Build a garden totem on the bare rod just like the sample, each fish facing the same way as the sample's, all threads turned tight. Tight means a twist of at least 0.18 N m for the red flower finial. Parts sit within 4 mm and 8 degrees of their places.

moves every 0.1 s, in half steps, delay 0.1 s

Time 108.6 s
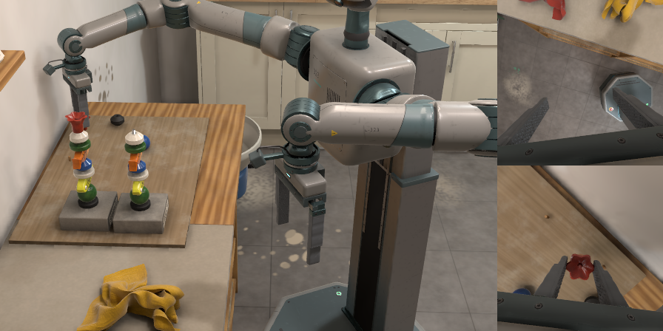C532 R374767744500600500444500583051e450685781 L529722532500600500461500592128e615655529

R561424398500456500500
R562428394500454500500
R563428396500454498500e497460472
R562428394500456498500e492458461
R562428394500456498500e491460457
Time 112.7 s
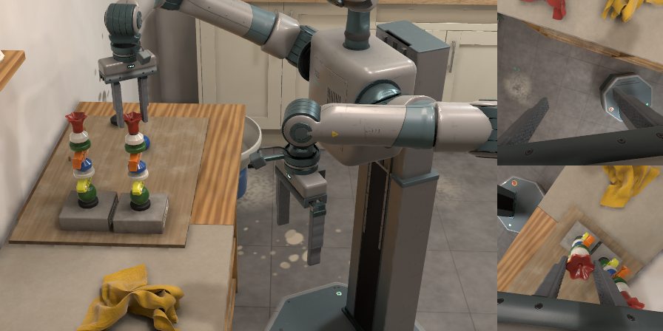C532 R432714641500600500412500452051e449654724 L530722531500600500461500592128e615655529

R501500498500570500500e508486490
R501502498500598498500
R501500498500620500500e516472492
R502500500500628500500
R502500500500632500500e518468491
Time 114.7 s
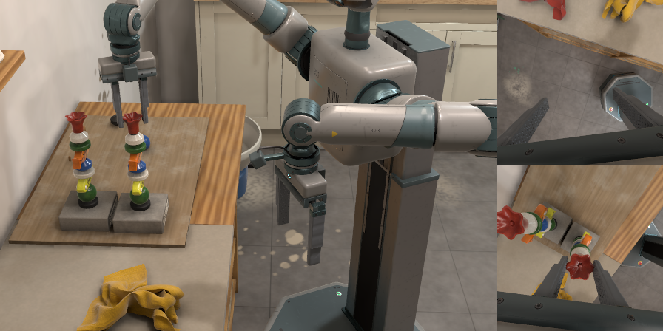C532 R432715641500600500596500527051e466631718 L530722531500600500461500592128e615655529

hold
hold
hold
R502500500498500500514
hold
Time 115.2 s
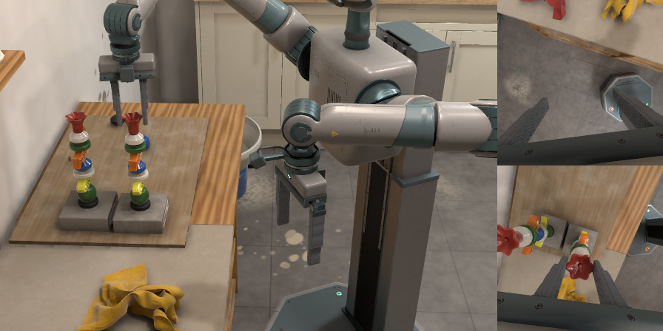C532 R432715640500600500599500513052e467630716 L530722531500600500461500592128e615655529

hold
hold
R501498504500496500500
R501498504500460500500e466536513
R501498504500418500500e444562524
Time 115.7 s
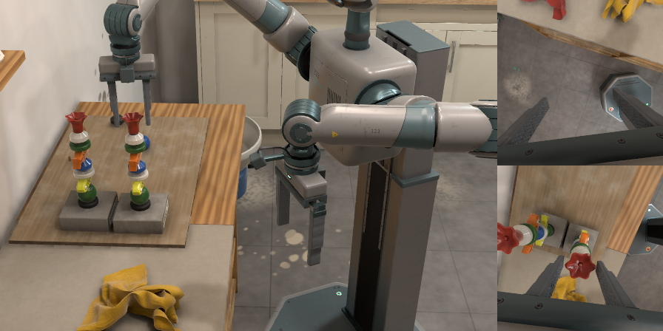C532 R432715640500600500599500514065e467630717 L530722531500600500461500592128e615655529

R499500504500382500500
R499500504500368500500
R501498504500364500500e465548509
R505498503500364500500
R503498503500364500500e474538502
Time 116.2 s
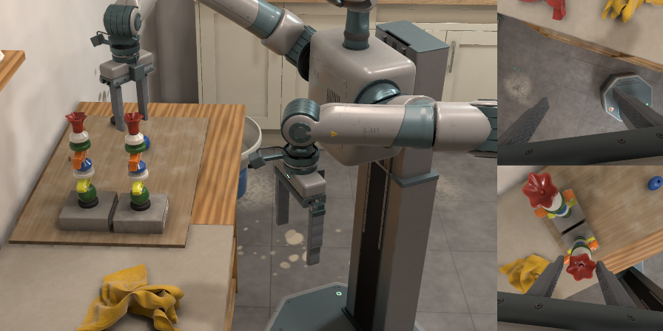C532 R432715640500600500547500588065e456642722 L529722531500600500461500592128e615655529

R501498504500362500500
R500500502500362500500
R501500504500362500500e477540498
R501500504500362500500
R501498504500362500500e483532496
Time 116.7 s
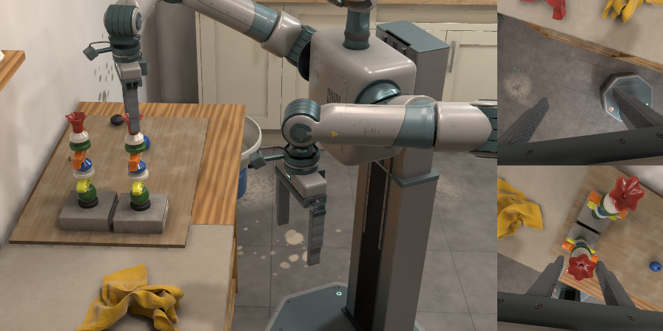C532 R432715640500600500452500587065e451650724 L529722531500600500461500592128e615655529

R503498503500364500500e486526495
R502498501500366500500e490520494
R503498503500366500500
R500498502500366500500e488528493
R501498504500364500500
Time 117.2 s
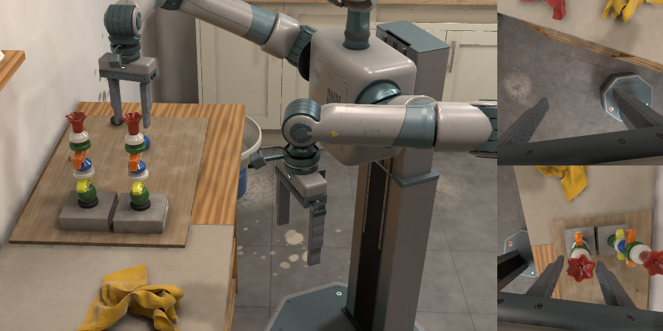C532 R433715640500600500402500518065e449654724 L530722531500600500461500592128e615655529

R501500504500364500500e488528493
R501498504500362500500
R501498504500362500500
R501498504500362500500e490526492
R500500502500362500500
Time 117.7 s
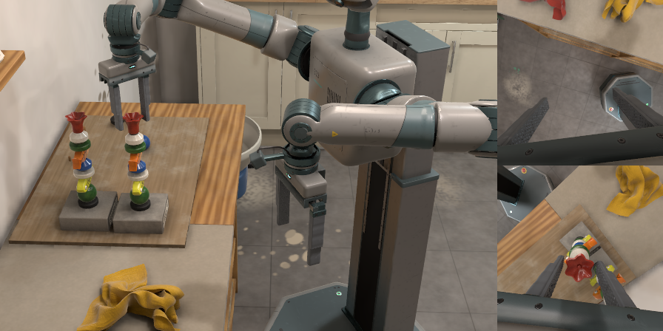C532 R432715640500600500438500421065e446662723 L530722531500600500461500592128e615655529

R500500502500362500500
R502498501500362500500e492526492
R503498503500362500500
R501498504498362500500
R503500503500362500500e492524494
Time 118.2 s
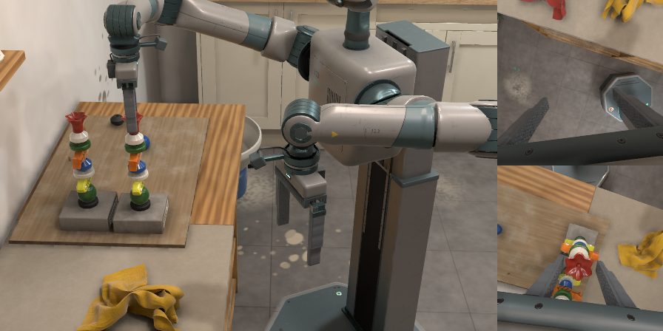C532 R432715640500600500532500405065e444667722 L530722531500600500461500592128e615655529

R501500504500366500500
R501498504500398500500
hold
R501498504500478500500
hold
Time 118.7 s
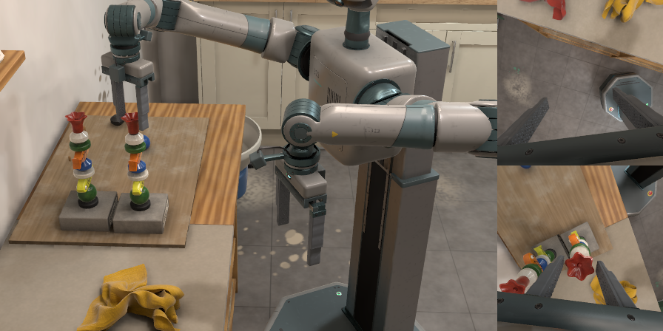C532 R432715640500600500583500444065e443670722 L529722531500600500461500592128e615655529

hold
R502498501500500500460
R502498501500500500460
R502498501500500500460
R502498501498500500490
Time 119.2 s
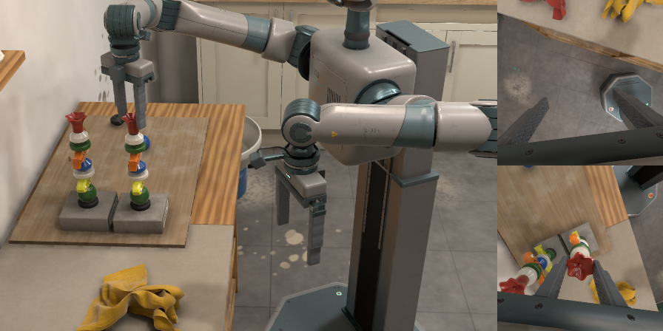C532 R432715640500600501583500444049e443670721 L529722531500600500461500592128e615655529

R502498501498504500490
R502498501500538500490e506484500
R502498501500582500500e514462505
R502498501500622500500e516454506
R504498501498640500500
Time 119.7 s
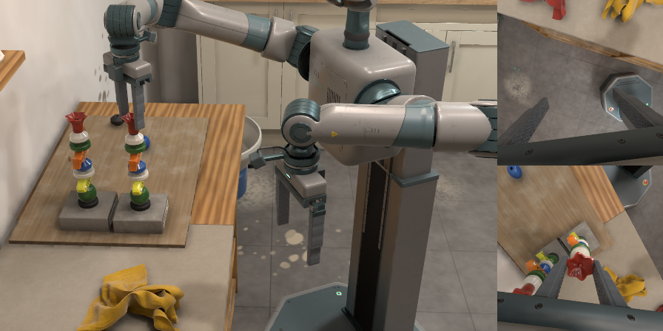C532 R432715640500600500566500425049e444667722 L529722531500600500461500592128e615655529

R504498501498644500500e511470501
R504498501498644500500
R504498499498644500500e512472499
R504498499498646500500
R504498499498646500500e515466494
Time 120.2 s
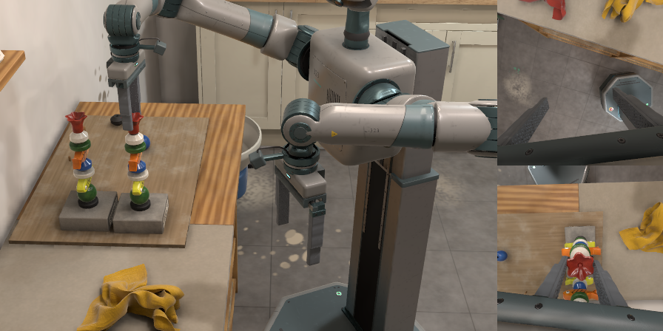C532 R432715641500600501460500408049e447659723 L529722531500600500461500592128e615655529

R504498499498646500500
R503498497498642500500
R503498497498638500500
R503498497500636500500
R501498498500640502500
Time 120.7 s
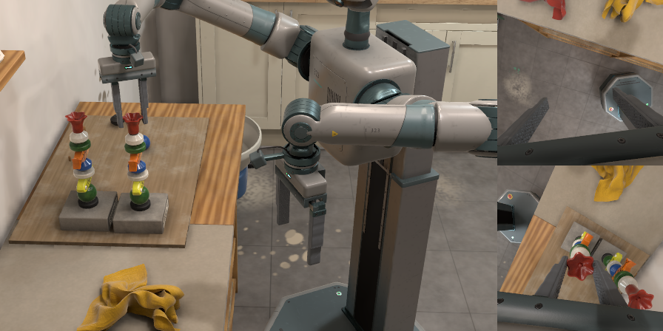C532 R432715641500600500401500485049e450653724 L530722531500600500461500592128e615655529

R502498500500642502500e517470494
R502498500499644502500
R500498500498646500500e521462493
R500498500500646500500
R500498500500646500500e526462487
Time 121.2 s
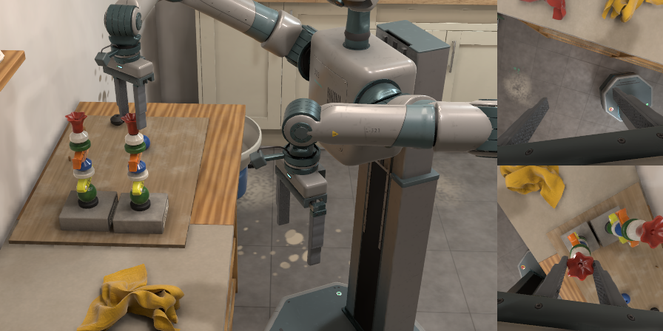C532 R433715640500600500436500577049e454646723 L530722531500600500461500592128e615655529

R500498500500646500500
R498498500500646502500e529460485
R498498500500646502500
R498498500500646502500e533458477
R498498500500646500500
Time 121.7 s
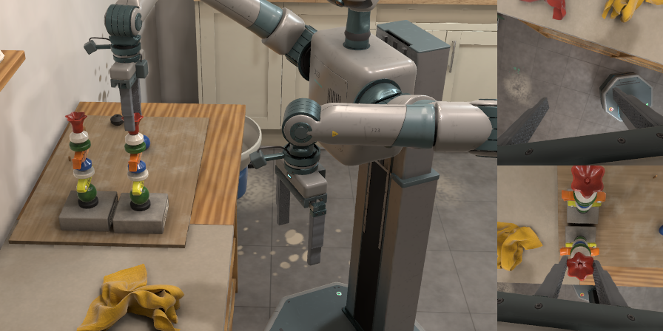C532 R433715640500600500535500594049e459638721 L530722531500600500461500592128e615655529

R498496500500646500500e538458472
R498496500500646500500
R499496502502646500500e543458465
R500496502502644500500
R500496502502616500500
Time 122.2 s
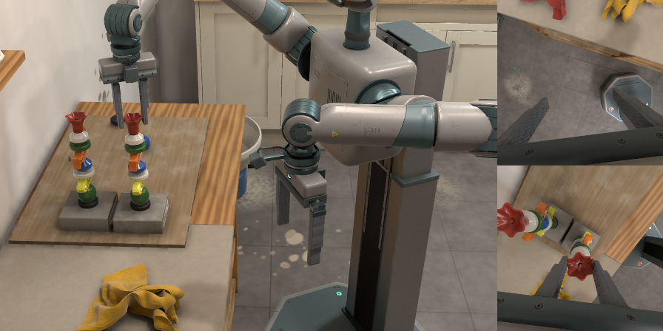C532 R432715640500600500596500527049e466631718 L530722531500600500461500592128e615655529

R500496502500572500500
hold
hold
hold
R502496501500500500515
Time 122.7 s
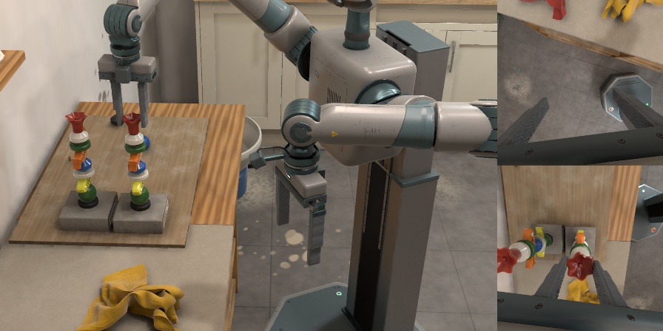C532 R432715640500600500599500486049e470627714 L529722531500600500461500592128e615655529

hold
hold
R503500503500470500500e474524513
R501500504500426500500e444554532
R500500506500386500500
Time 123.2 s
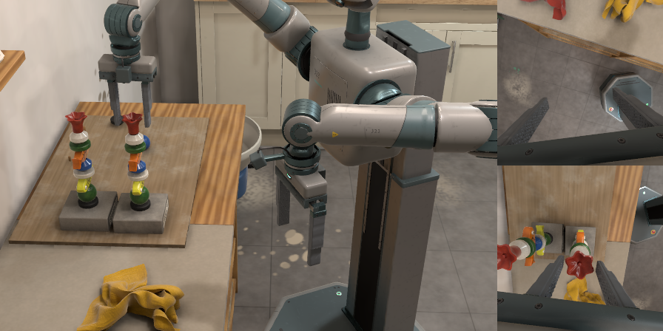C532 R433715640500600501600500494064e470627714 L530722531500600500461500592128e615655529

R498500507500366498500
R499498504500360498500e457552519
R502498501500358498500
R502496501500356500500e469544508
R502498501500356500500
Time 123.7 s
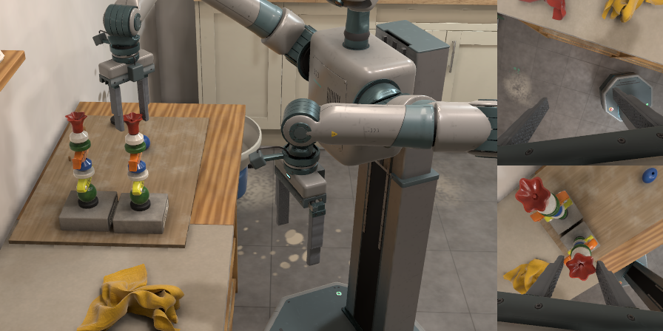C532 R432715640500600500554500584064e457641722 L530722531500600500461500592128e615655529

R501500504500356500500e472542505
R501500504500358500500
R501498504500356500500e478538501
R503498503500356500500
R503498503500356500500e479538499
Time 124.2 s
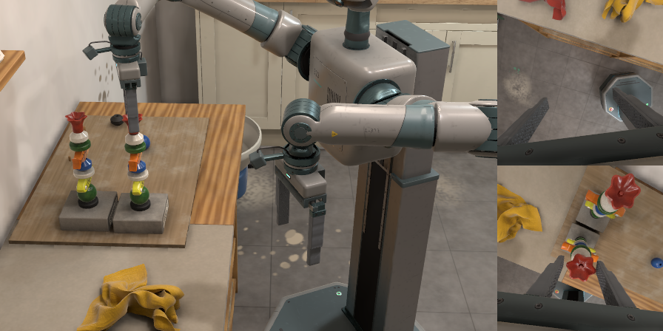C532 R432715640500600500465500594064e453647723 L529722531500600500461500592128e615655529

R503498503500358500500
R501500504500360500500e488522495
R501500504500364500500
R500498502500364500500e490522492
R502498501500362500500
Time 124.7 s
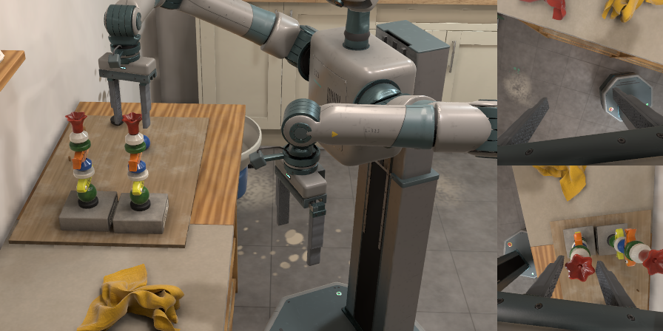C532 R432715640500600500402500520064e450654724 L529722531500600500461500592128e615655529

R501498504500360500500e486530495
R501500504500358500500
R501498504500358500500e488530493
R503498503500356500500
R501498504500356500500e490526492
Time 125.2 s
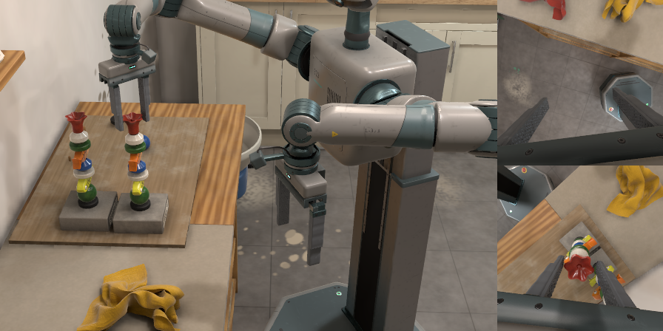C532 R432715640500600500432500427064e447660723 L529722531500600500461500592128e615655529

R501500504500356500500
R501498504500358500500
R502498501500358500500e492528494
R500498502500358500500
R502498501500356500500e494524493
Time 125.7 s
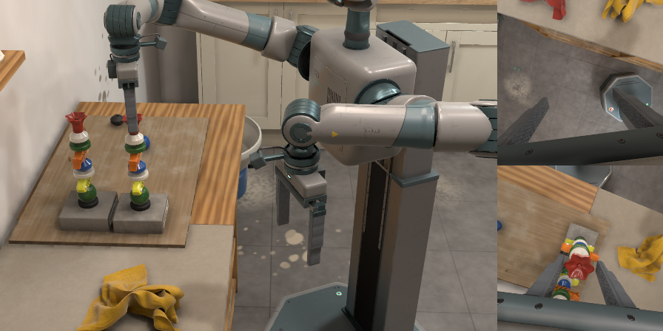C532 R432715640500600500527500404064e445666723 L529722531500600500461500592128e615655529

R501500504500376500500
R503500503498420500500
hold
R501500504500490500500
hold
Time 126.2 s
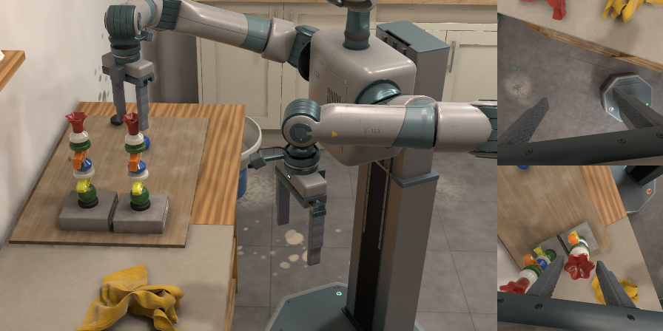C532 R432715640500600500581500441064e443669722 L529722531500600500461500592128e615655529

hold
R500498502500500500460
R501498504500500500460
R501498504500500500460
R505498503500500500490
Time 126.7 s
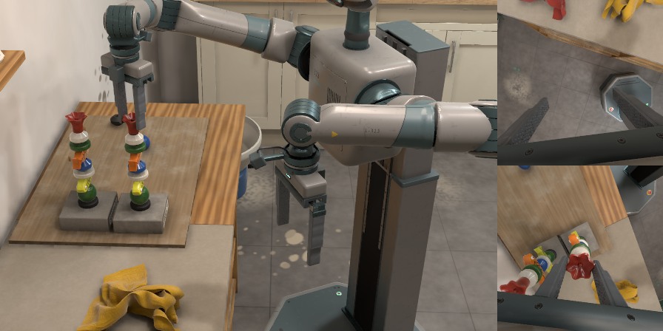C532 R432715640500600500581500441049e443669722 L529722531500600500461500592128e615655529

R505498503500522500490
R503498503500564500490e504488499
R505498503500608500500
R505498503500634500500e509476502
R504498501500642500500
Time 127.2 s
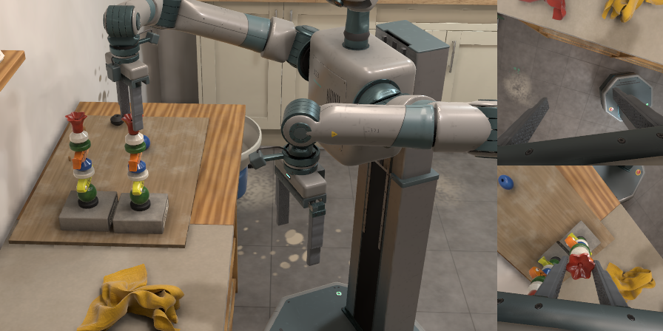C532 R432715640500600500544500410049e444667722 L529722531500600500461500592128e615655529

R504498501500644500500
R504498501500646500500e510474500
R504498501500646502500
R506498499500646502500
R506498499500646500500e512472497
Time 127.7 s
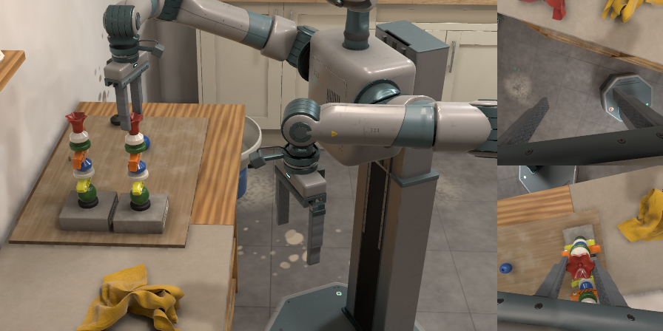C532 R432715641500600500454500411049e446663723 L529722531500600500461500592128e615655529

R504498499500646500500
R503498497500646500500e514468497
R503498497500646500500
R503498497498646500500e515468494
R502498500498644500500
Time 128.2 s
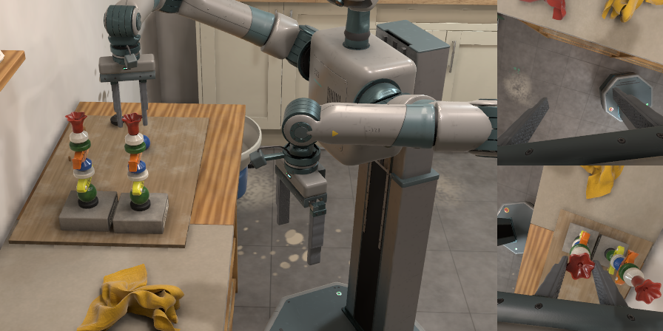C532 R432715641500600501400500495049e448656723 L530722531500600500461500592128e615655529

R502498500498644500500e519464495
R500498500498646500500
R500498498500646500500
R500498498500646500500e520466489
R498498499500646500500
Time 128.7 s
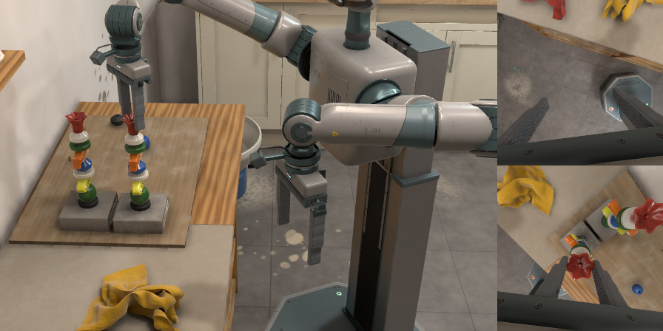C532 R433715640500600500453500588049e453648723 L530722531500600500461500592128e615655529

R498498499500646500500e526460487
R498498500500646502500
R498496500500646502500e531458482
R498496500500646502500
R496496501500646502500e533458477
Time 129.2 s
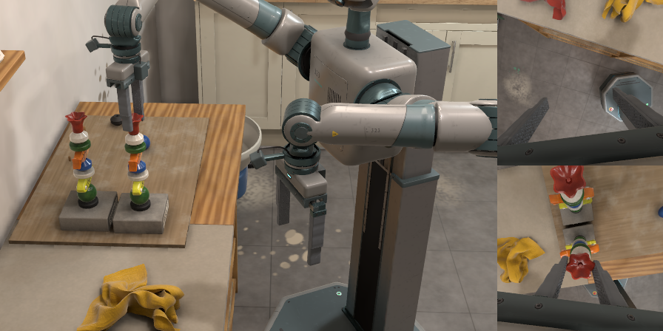C532 R433715640501600500544500590049e457642722 L530722531500600500461500592128e615655529

R499496502500646502500
R499496502500646502500e540456471
R499496502500646500500
R499496504500624500500
R501496504500580500500e523478478
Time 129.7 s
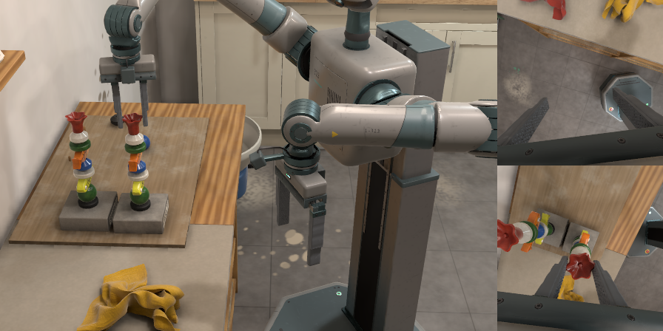C532 R432715640500600500600500498049e465631718 L530722531500600500461500592128e615655529

R501496504
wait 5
R501494506
hold
hold
R501494506502500500515
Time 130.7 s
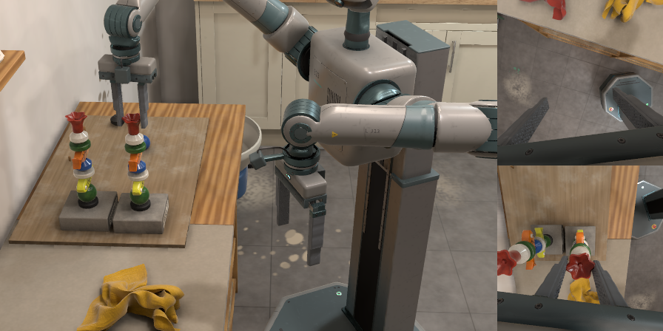C532 R432715640500600500598500482049e467629717 L529722531500600500461500592128e615655529

hold
hold
R503498503500500500500
R501500504500480500500
R501500504500436500500
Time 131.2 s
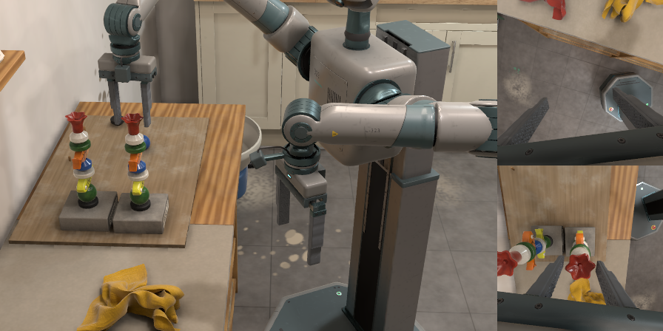C532 R432715640500600500599500484064e467629717 L530722531500600500461500592128e615655529

R503500503500392500500e452550522
R501500504500366500500
R501498504498358500500
R499498504500356500500
R500498502500356500500e467548508
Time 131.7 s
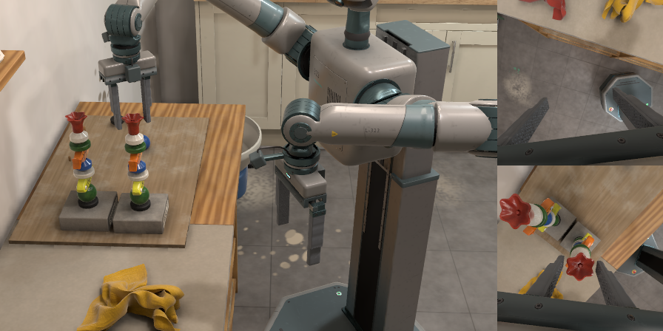C532 R432715641500600500575500566064e458639722 L529722531500600500461500592128e615655529

R502498501500356500500
R502498501500356498500e474542502
R501498504500356500500
R501500504500356500500e477538499
R501500504500356500500
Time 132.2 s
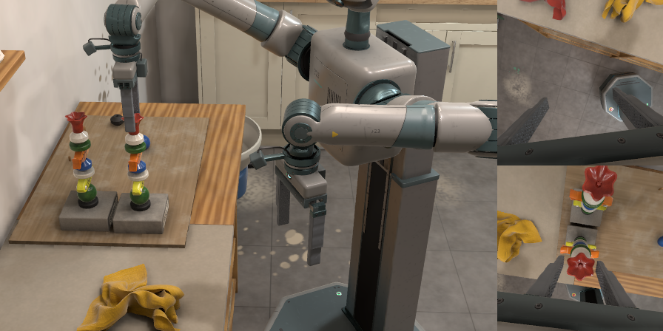C532 R432715640500600500481500598064e453648724 L530722531500600500461500592128e615655529

R501500504500358500500
R500498502500362500500e484532494
R501498504500364500500e490520494
R503498503500362500500
R503498503500358500500e488526495
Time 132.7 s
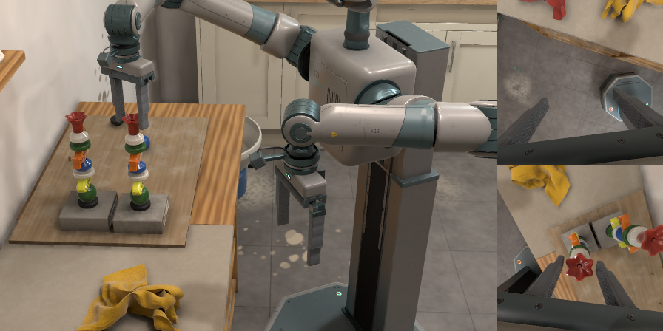C532 R432715640500600500407500536064e450654724 L529722531500600500461500592128e615655529

R503498503500356500500
R501498504500356500500
R500500502500356500500e486532493
R501500504500356500500
R501498504500356500500
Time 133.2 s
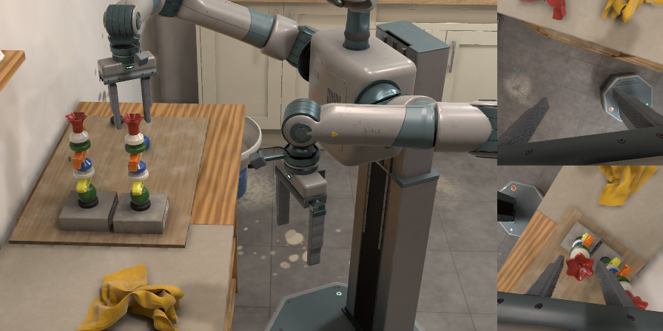C532 R432715640500600500421500438064e447660724 L529722531500600500461500592128e615655529

R503498503500356500500e490528494
R501498504498356500500
R500498502498356500500e492524494
R501500504500356500500
R501498504500356500500e493524489
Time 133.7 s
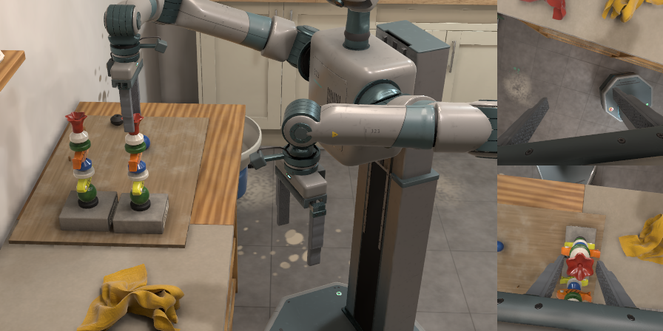C532 R432715640500600500503500400064e445665723 L530722531500600500461500592128e615655529

R502498501500354500500
R500498502500368500500
R502500501500410500500e497514495
hold
hold
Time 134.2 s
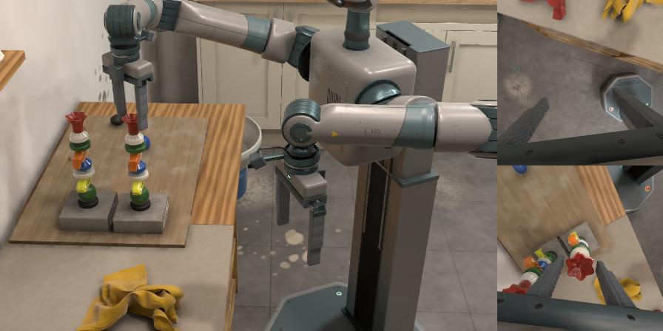C532 R432715640500600501581500441064e443669722 L529722531500600500461500592128e615655529

hold
hold
R501498504500500500460
R501498504500500500460
R501498504498500500490
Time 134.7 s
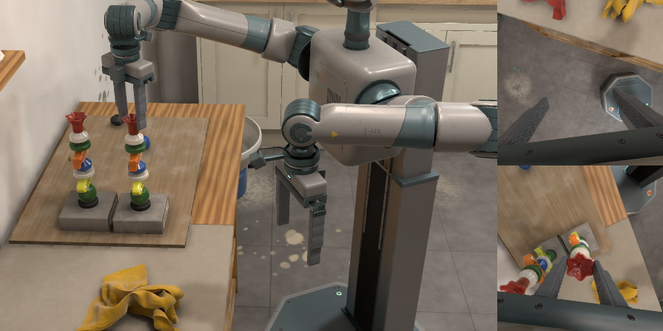C532 R432715640500600501581500441050e443669722 L530722531500600500461500592128e615655529

R501498504498500500490
R501498504500514500490
R503498503500554500500e508472500
R503498503500598500500e513460503
R503498503500630500500
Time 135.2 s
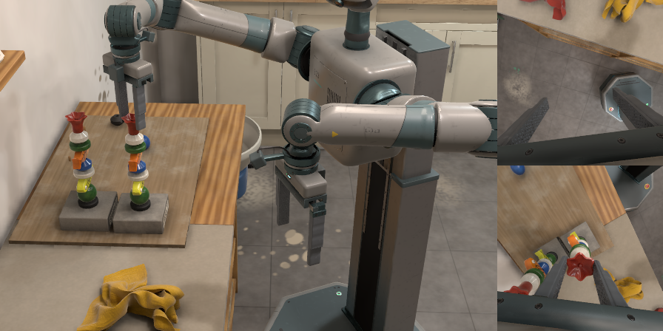C532 R432715640500600500565500424050e444666723 L529722531500600500461500592128e615655529

R501498504500640500500e513468501
R503498503500642500500
R503498503500644500500e512470499
R503498503500644500500
R502498501500644500500e514470497
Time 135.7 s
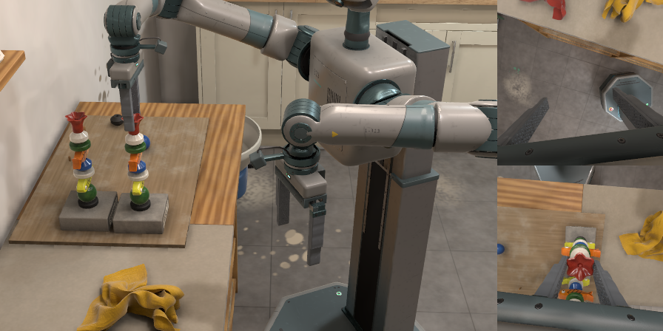C532 R432715641500600500469500405050e447659724 L529722531500600500461500592128e615655529

R502498501500644500500
R502498501500642500500e516468496
R502498501500638500500
R500498502500634500500
R500498502500636500500
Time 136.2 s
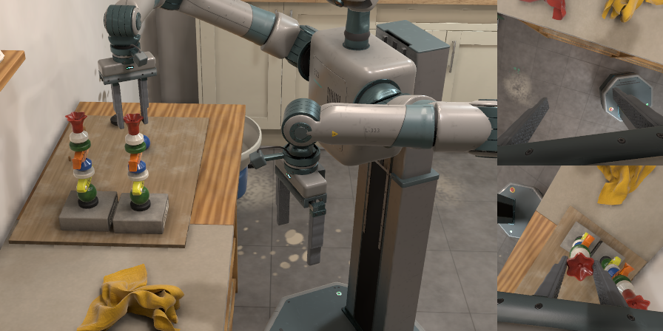C532 R432715641500600500406500467050e449654724 L530722531500600500461500592128e615655529

R500498502500640500500
R500498502500642500500
R500498502500644500500e518468489
R500498502500644500500
R500498502500644500500e523462486
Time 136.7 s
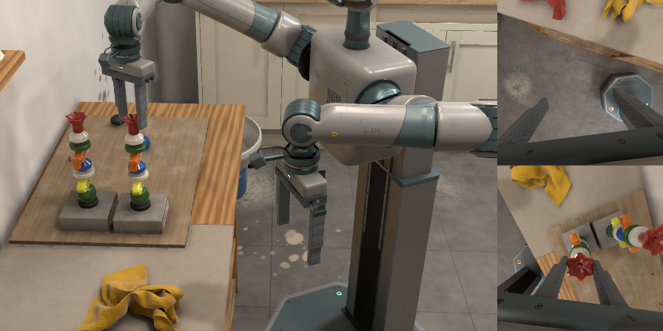C532 R433715641500600500429500570050e453647724 L530722531500600500461500592128e615655529

R500498502500644500500
R500498502500644500500e527462483
R500496502500644500500
R500496502500644500500e532458480
R500496502500644500500
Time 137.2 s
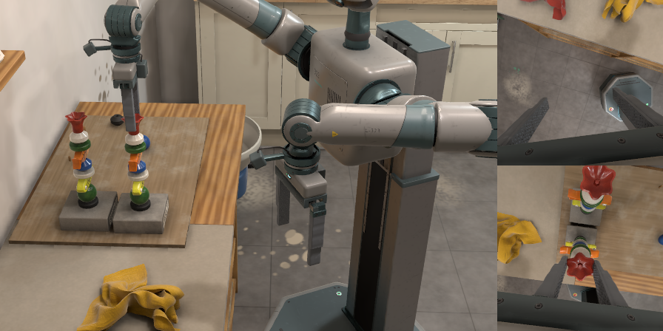C532 R433715640500600500514500599050e457641722 L530722531500600500461500592128e615655529

R500496502500644500500e535458475
R501496504500642502500
R501496504502642501500e540460469
R501496504502644500500
R501496504500636500500e541464465
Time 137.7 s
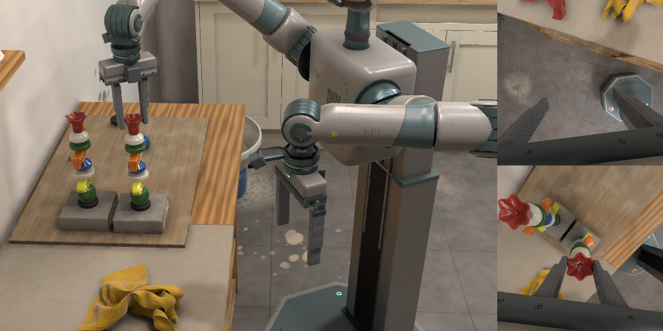C532 R432715640500600500592500539050e464632719 L529722531500600500461500592128e615655529

R501496504500598500500
hold
R501496504500518500500
hold
hold
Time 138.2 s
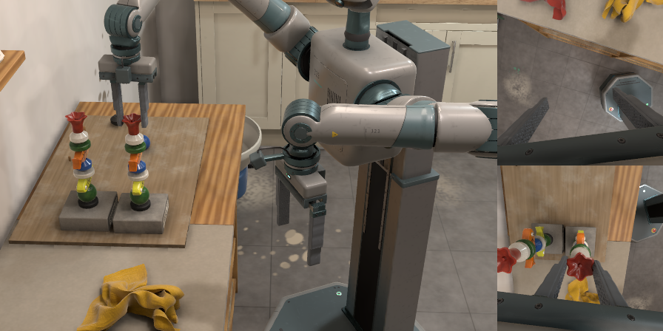C532 R432715640500600500599500486050e470627715 L529722531500600500461500592128e615655529

R501496504500500500500
R501496504500500500514
hold
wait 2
R503500503500476500500e473524509
R503500503500432500500e443554529
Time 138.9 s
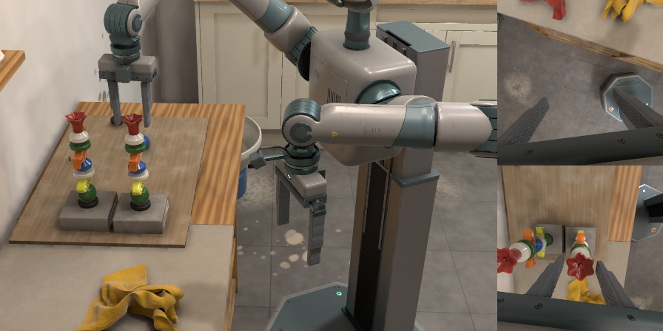C532 R432715640500600500599500487064e470627715 L530722531500600500461500592128e615655529

R501500504500390500500
R499500504500366500500
R499498504500358500500
R502498501500358500500e463548509
R502498501500358500500
